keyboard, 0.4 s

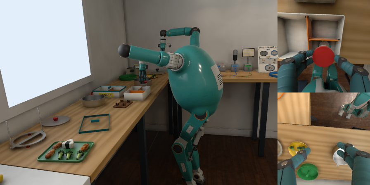R 219 263 2283, -8 100 2, -16 0 -99, 70, tips 0 -44 146, 12 43 147, -12 43 147. L 13 391 1823, 0 100 0, 30 0 95, 51, tips 0 35 145, 12 -34 147, -12 -33 146. Base. Camera 507, -2 26 97, 100 7 0

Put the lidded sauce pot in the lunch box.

L> d3 f36 w3 x15
